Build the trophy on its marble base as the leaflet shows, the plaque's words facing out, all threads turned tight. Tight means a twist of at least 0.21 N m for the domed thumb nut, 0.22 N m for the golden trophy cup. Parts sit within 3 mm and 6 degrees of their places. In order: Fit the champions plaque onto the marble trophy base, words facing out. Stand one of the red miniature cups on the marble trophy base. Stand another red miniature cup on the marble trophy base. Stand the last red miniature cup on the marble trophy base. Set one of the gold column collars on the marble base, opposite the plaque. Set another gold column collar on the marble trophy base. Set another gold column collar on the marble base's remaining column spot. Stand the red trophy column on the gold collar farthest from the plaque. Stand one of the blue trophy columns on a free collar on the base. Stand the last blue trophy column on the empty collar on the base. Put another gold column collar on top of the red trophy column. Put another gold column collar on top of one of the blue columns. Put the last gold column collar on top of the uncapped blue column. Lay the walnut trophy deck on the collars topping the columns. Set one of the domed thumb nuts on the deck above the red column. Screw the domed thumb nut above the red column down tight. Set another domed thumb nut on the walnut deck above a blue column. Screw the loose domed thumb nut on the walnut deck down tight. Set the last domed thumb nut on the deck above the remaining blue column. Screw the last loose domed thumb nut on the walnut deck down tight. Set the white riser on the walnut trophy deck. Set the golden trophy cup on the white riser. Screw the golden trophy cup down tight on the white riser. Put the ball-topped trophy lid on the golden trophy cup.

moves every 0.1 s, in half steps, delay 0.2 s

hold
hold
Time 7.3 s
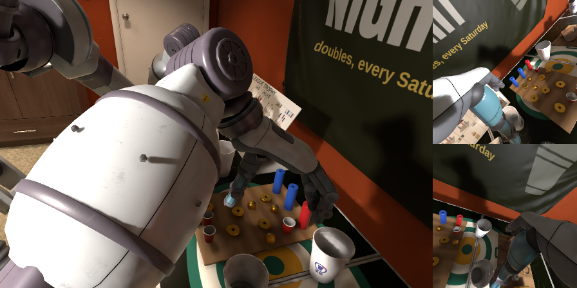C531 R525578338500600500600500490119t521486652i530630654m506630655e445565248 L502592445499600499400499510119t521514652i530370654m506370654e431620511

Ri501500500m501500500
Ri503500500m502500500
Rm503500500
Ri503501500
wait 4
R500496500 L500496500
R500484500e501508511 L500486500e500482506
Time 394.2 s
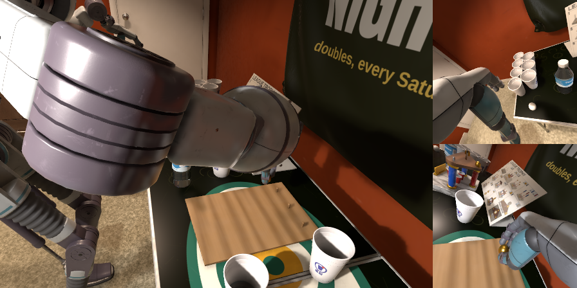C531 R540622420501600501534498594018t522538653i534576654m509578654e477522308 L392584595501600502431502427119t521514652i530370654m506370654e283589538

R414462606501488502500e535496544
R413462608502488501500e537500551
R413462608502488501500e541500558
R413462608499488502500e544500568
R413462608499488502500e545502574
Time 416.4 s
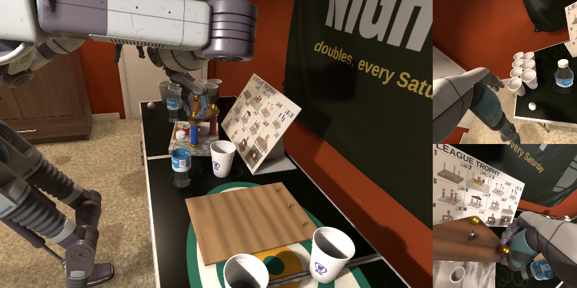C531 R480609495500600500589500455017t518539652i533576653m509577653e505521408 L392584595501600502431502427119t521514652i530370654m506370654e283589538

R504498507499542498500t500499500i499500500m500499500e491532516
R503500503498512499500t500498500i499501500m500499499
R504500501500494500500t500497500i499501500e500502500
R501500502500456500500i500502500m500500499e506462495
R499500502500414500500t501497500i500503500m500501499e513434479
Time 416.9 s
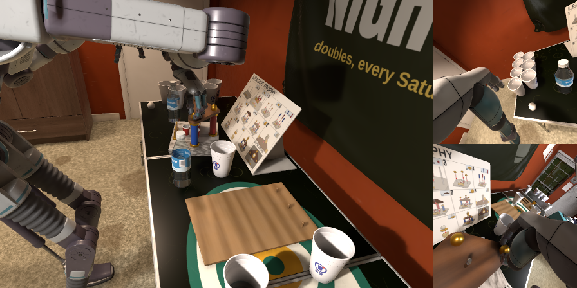C531 R481609495501600499558499419020t517537652i533577654m508579654e502526418 L392584594501600502431502427119t521514652i530370654m506370654e283589538

R498498501501390498500t501496500i500503500m500502500
R499498498501386498500m500502500e515422444
R499498496500386500500t500499500e516438417
R501498496501384502500t501499500i500502500
R499502496501384502500t502499500i501502500m500501500e511446388
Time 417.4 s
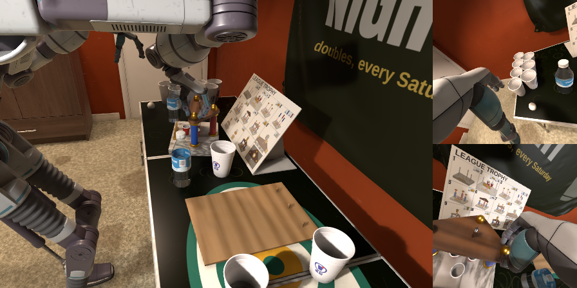C531 R481609496502600499599498488027t518533652i533580654m508582653e505510412 L392584595501600502431502427119t521514652i530370654m506370654e283589538

R501498496504386501500t502499501i501503501e503432394
R501498496504390501500
R501498496503396503500i500501500e491438424
R502498499501402502500t501500500m500501501
R504498499501406504500i500501500e485426493
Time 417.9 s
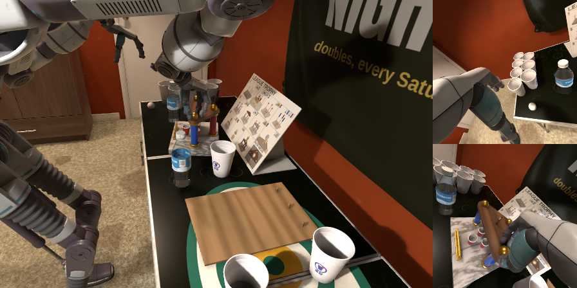C531 R480609495502600500562499579031t519532653i534583655m508583653e507495388 L392584595501600502431502427119t521514652i530370654m506370654e283589538

R504500499501414504500m501501501e485428516
R506496502503446503500t501499500
R505494504503480503500
Rm500501500
hold
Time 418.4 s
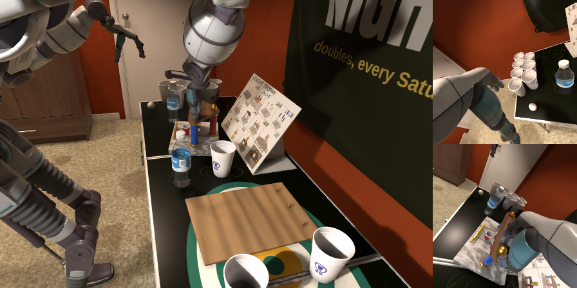C531 R481609495501600502498498600032t520531653i534584654m509584654e503477386 L392584595501600502431502427119t521514652i530370654m506370654e283588538

hold
hold
R498500499500496500500t501503500i500497500m500496500
R499500498500494500500t501507500i500494500m500493500
R499500498500498500500t500510500i500490500m500490500
R498500499498510499500t500501500i500499500m500499500
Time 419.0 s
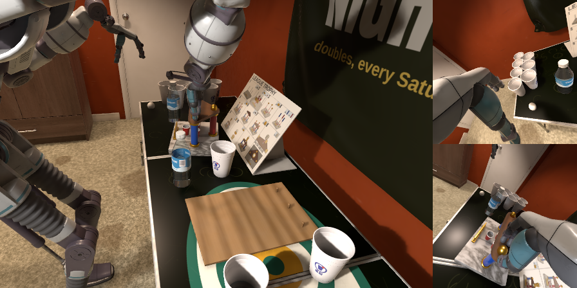C531 R481609495500600502497498600032t521531653i534584654m509584655e503477387 L392584595501600502431502427119t521514652i530370654m506370654e283588538

R498502501498540499500t500505498i499499499m500499498e516564455
R498502501500568500500t502511496i499497498m499498497
R498502499502584501500t503517495i499494498m499494497e518622447
R503490503502592499500t502514496
R501496504501596498500t501513497i499495499m500494499e507584531
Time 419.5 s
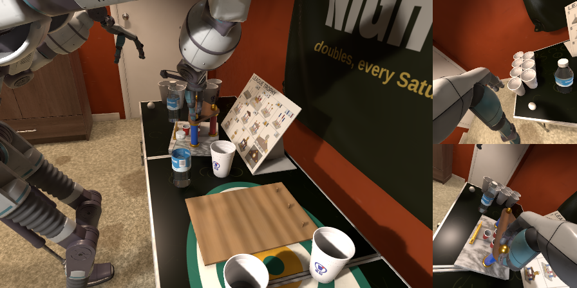C531 R480610494500600500522500598020t521537652i533578654m509578653e506488380 L392584594501600501431502427119t521514652i530370654m506370654e283589539

R500502506501602498500t501514496i499494498e507574567
R500500506499608498500e503566593
R500500506499610498500t502515496i499494498e497570606
R501500504499610498500e491556614
R503500505499612498500e486556609
